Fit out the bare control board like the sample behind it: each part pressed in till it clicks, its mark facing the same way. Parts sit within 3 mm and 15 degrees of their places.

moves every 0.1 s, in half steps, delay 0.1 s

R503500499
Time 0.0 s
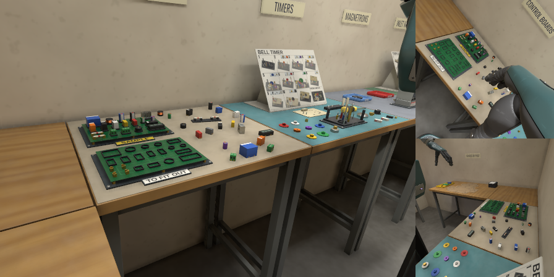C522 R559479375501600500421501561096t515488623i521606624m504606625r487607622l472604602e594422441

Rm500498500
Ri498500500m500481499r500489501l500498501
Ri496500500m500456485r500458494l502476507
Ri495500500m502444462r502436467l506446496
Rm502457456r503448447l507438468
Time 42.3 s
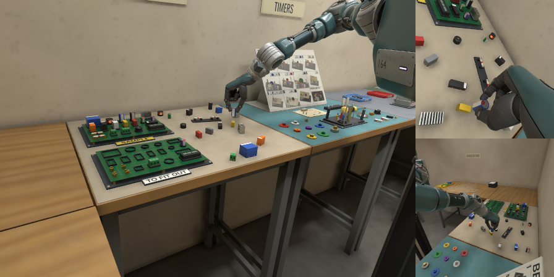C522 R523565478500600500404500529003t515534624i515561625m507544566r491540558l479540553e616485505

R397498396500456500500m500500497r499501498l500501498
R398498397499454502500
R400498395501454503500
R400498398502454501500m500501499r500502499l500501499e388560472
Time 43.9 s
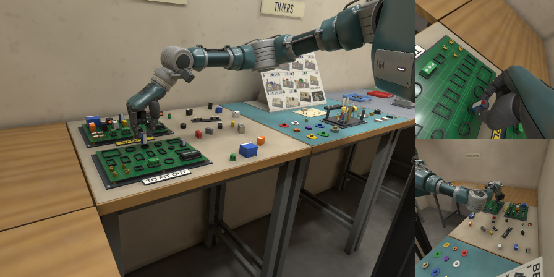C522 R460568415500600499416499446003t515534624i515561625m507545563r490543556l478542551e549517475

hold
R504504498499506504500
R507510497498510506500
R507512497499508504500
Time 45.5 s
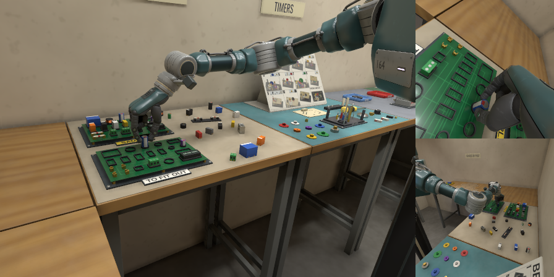C522 R460571415497600499413497450007t515532624i516563625m507545563r490543556l478542551e551519476

R499480497499500497500
R498474496501500496500t500497500m500499505r500500503l500498504
R497474498t500498500m500499506r500499504l500499503
R499484497502500497500t500498500m499500506r500498507l501498506
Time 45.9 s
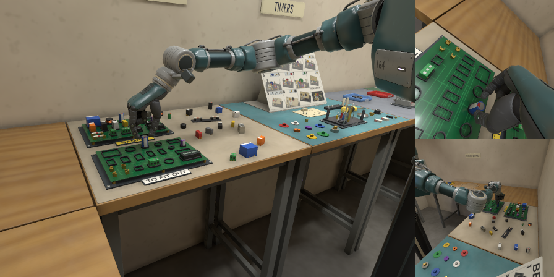C522 R460567415499600499413499450012t515528624i516567625m507544566r490542558l478541553e549517476

R501494498501500498500i499501500m499500506r500499504l500499502
Rm499500505r500500504l501498503
Rm500499504r500500502l501499503
R503498499m500500502r500500502l501500504
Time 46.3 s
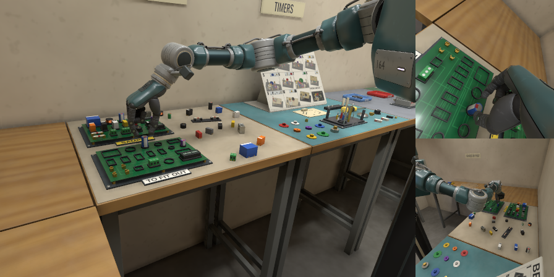C522 R460566415500600499413499450014t515527624i515568625m506543572r490541564l479539557e549517475

R503500499t500504500i500495500m500500502r500499503
R502502501r500499502
Ri500495500
R502502501t500503500i501494500
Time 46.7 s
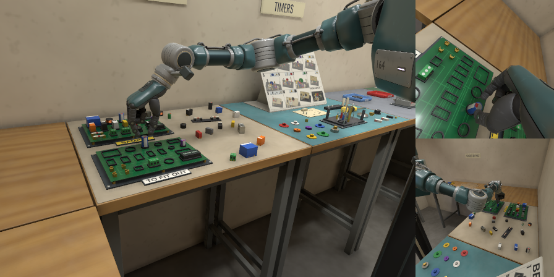C522 R460566416500600499413499450008t515530624i515563626m506543574r490540566l479539560e549517476

Rt500503500i501495500
Ri501494500
R502498497t500503500i501494500
Rt500503500i500495500
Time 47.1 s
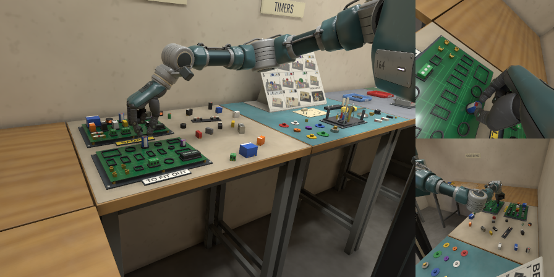C522 R460567416500600499413499450002t515533624i516557626m506543574r490540566l479539560e549517476

Rt500503501i501494500
Rt500504500
R501502498t500504500
R501506498t500506500
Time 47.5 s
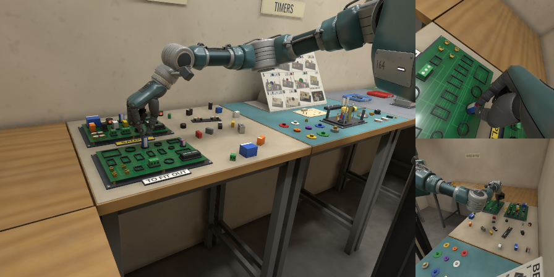C522 R460567416500600499413499450000t515537624i517552626m506543574r490540566l479539560e549517476

R504512498
R506518499t500505500
R506526502t501508497i501491497m500500499r500500499l500500499e504506501
R507532505t501509497i501488496m500500497r500500497l500500497e504506501
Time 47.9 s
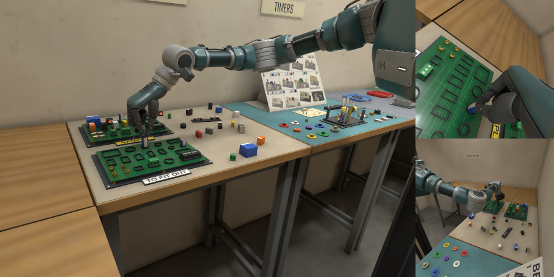C522 R460567416499600499413498450000t515541625i517553626m506543574r490540566l479539560e549517476

R506536502t502509496i502486495
R506536502t502511496i503486495m500500497r500500497
Rt502513495i503485494m500500497r500500497l500500498
hold
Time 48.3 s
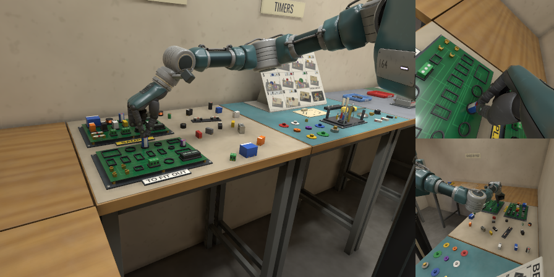C522 R459568416498600499413498450000t516540624i520552626m506543570r490540562l479539557e549517476

Rt500515495i500483493m500500497r500501498l500501498
R508530498m500500497
R506514499501500498500t499507497i498490496m500500499r499500500l501500500
R501494506500500500500t500493499i498506499m500500504r500500502l500500502
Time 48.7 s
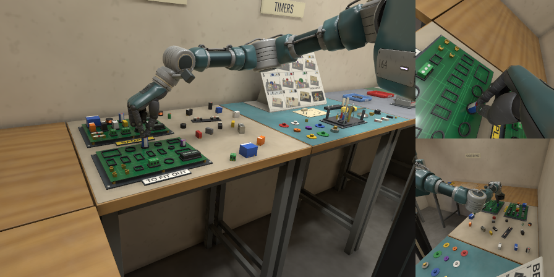C522 R460568416498600499413498450000t514540624i518552626m506544567r490541560l479540555e549517476

R507478522500494500500t501483500i498518500m500500506r500500505l500500503
R520466545502484501500t500481500i497521499m500500506r500500504
R542472580502462501500t500486501m500500502l500500502
R555486610500442500500t500494500i499506500m500500502r500500502
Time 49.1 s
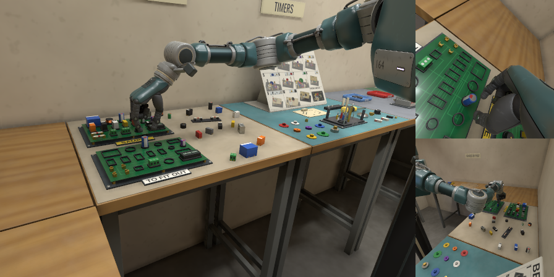C522 R463563425498600499420498440019t515523624i515571625m506543574r490540565l478540558e554514482

R561498631501430498500t500499500m500500501
R559502634499426497500r500500501
R561522634499424497500l501499501
R561546634501426498500
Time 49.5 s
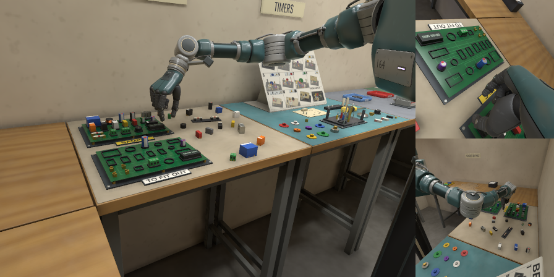C522 R474564452499600499458498409021t515522624i515572626m506543574r490540566l478540559e563513489

R552556608501444498500
R537548574501464498500
R521530536501482498500
hold
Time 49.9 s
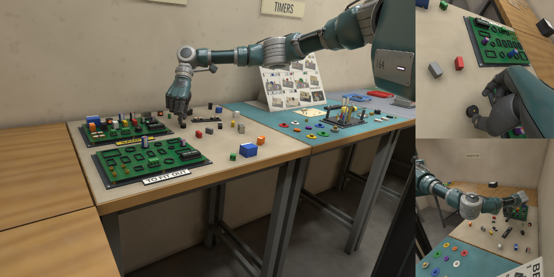C522 R482574469500600499486499401021t515522624i515572626m506543574r490540566l479539559e563515488

hold
R502498497500500500500
hold
hold
R501512498t500504500i500495500
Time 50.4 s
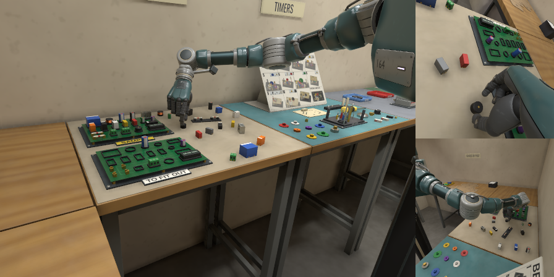C522 R482574469500600498486498401021t515522624i515572626m506543574r490540566l479539559e562515487

R501524498i500494500
R502520497t500504500i500494500
R502506497t500504500i500494500
Ri500494500
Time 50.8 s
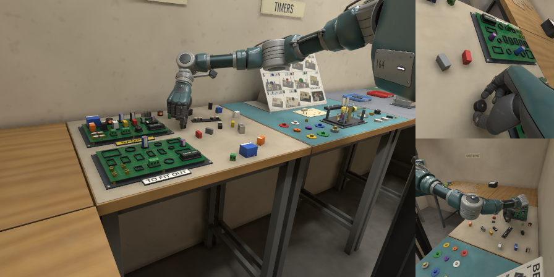C522 R482577469500600498486498401013t515526624i515566626m506543574r490540566l479539559e562516487

Rt500503500i501494500
Rt500504500i501493500
Rt500501500i500497499
Rt500506498i500493497m500500499r500500499l500500499
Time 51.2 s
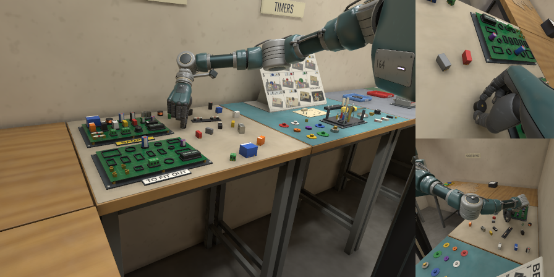C522 R482577469500600498486498401010t515528625i516561626m506543574r490540566l479539559e562516487

Rt501512497i502488496m500500497r500500497l500500497
Rt501515496i502486495
Rm500500497r500500497
Rt501515496i502486495m500500497r500500497l501501498
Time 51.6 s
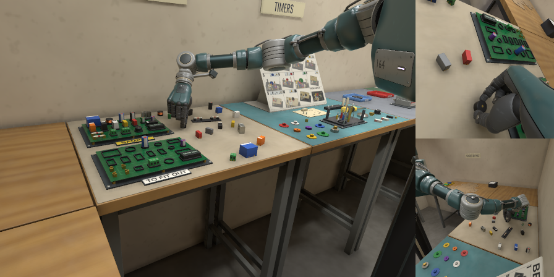C522 R482577469500600499486498401008t515528624i516560625m506544572r490540563l479539557e562516487

R501488488m500500497r500500497l501501498e496490502
R499470473m500500497r500500497l501501498
R498452443500498500500m500500497r500500497l500500498
R498448404500496500500
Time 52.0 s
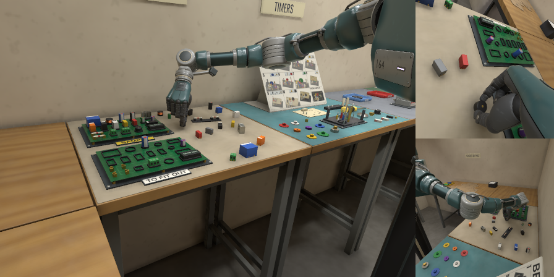C522 R482573464500600499487499401008t515528624i516560625m506544568r490540560l479540554e562514488

R497458377500494500500m500500497r500501497l500500498
R497478365500490500500
R497494365500488500500m500500497l500501498e464508471
R496500364500488500500
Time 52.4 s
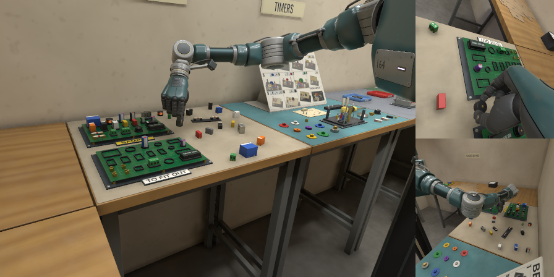C522 R481567439500600499493499400008t515528624i516560625m506544565r490541557l479540552e558515484

R497498365500488500500m500501498r499501499
R499500364500486500500
R499500366500488500500
R498502368500492500500t502515496r500502499l500501500e451510440
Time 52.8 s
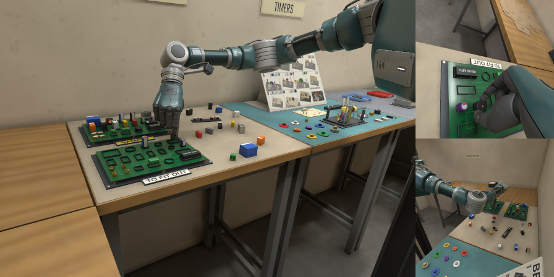C522 R480568412501600500502499400009t515528624i516560625m507545563r490542557l478541551e548518474

R499510388500496500500e461508447
R500520422
R501522460
hold
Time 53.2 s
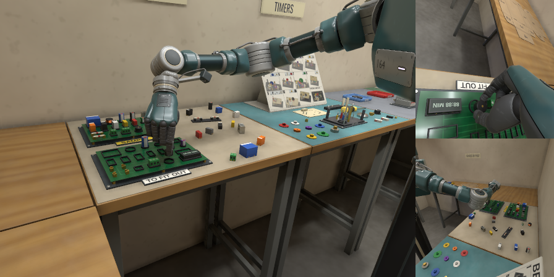C522 R480571395501600500504500400009t516528624i516560625m507545563r490543556l478542551e543520466

R502502497
hold
hold
R502502497502498501500
R502508497503498499500
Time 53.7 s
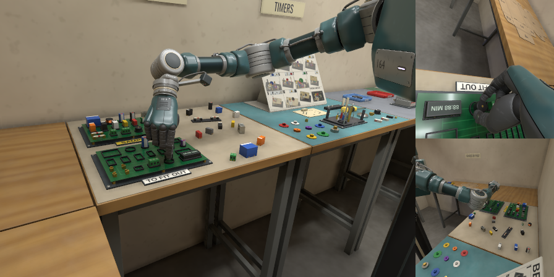C522 R480571395501600500504500400009t516528624i516560625m507545563r490543556l478542551e543520465

R502510497
R501512498
R503510499
R504510498
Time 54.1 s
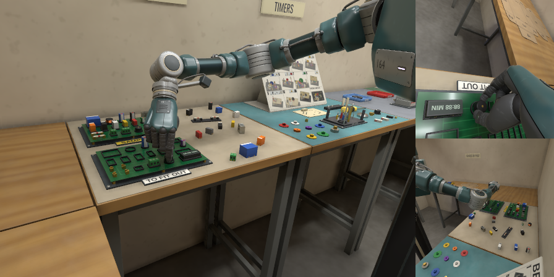C522 R480573395501600501504501400009t516528624i516559625m507545563r490543556l478542551e543521465

hold
R502504497
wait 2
R502502497t500508498i501494498
R502500497t499500500i500499500
Rt500499500i500501500
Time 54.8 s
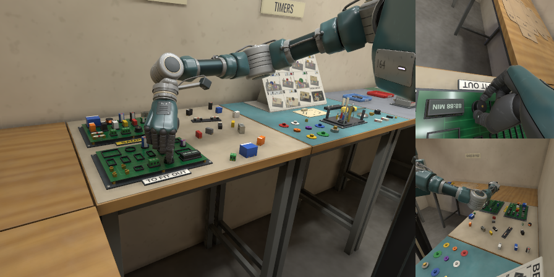C522 R480574395501600501504501400010t516527624i516560625m507545563r490543556l478542551e542521464

Rt500499500i500502500
R501492498t501499500i500502500
R502484501499500502500t500498500i499503500
R502478501t500497500i499503500
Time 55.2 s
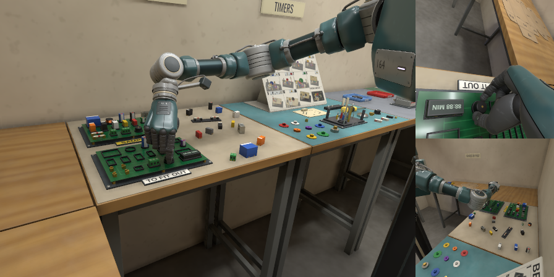C522 R480572395501600500505500400013t516525625i516562625m507545563r490543556l478542551e542521465

R502482501497500501500t500498500i500504500m500500502r500499501l500499501
R500488500497500501500t500501500i500504500m500501504r500500503l500500503
Rt499502500m500499507r500499505l500499504
Ri500502500m500499504r500497505l501498506
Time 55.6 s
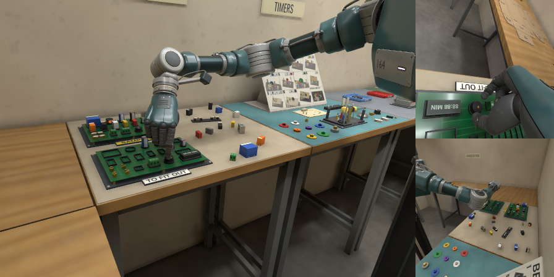C522 R480570395500600499505499400016t516525625i515567625m507545567r490543559l478542554e543520466

R502498497m500498505r500498506
Rm500499504r500500503l500499502
Rt500506500i500495500m500500505r500500504l500499502
R503502499i500495500
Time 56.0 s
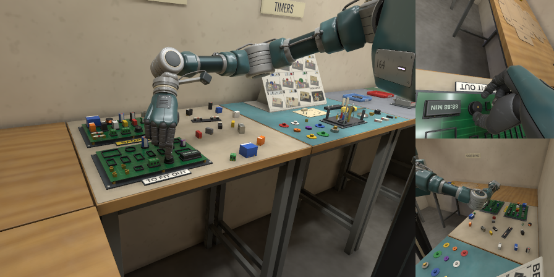C522 R480570395500600499504499400014t515526625i515567625m507543573r490541564l478539558e543520466

Rt500506500i500495500
Rt500505500i500495500
Rt500505500i500495500
Rt500505500i501495500
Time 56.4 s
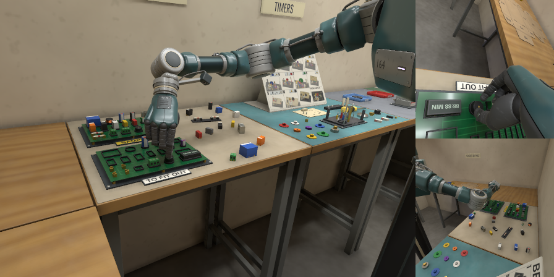C522 R480570395500600499504499400003t515533625i515560626m507544574r490540566l478539559e543521466

Rt500505500i501495500
Rt500505500i501495500
R501502498t499505500i500495500
R503506499t499505500i500495500
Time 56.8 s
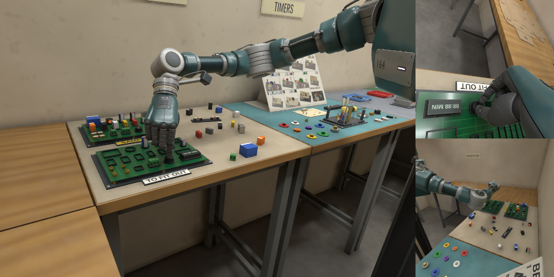C522 R480571395500600499504499400000t515539625i516555626m507544574r490540566l478539559e543521466

R503512499t500504499i500495499m500500499
R504518501t501512496i502488496m500500497r500500498l501501499
R504526501i502489496r500500497l501501497
R503532502t501509497i501491497m500500497
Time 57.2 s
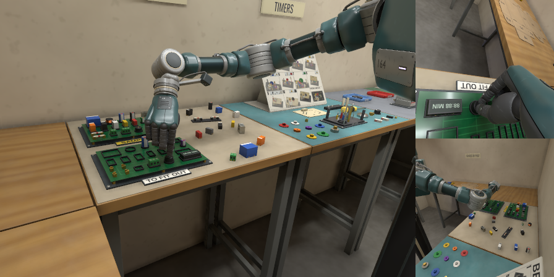C522 R480571395500600498504498400000t515540625i516553626m507544572r490540565l479539558e543521466

R503536502m500500497r500500497
Rr500501498
hold
hold
R503514499501500498500t501507498i501493498m500500501
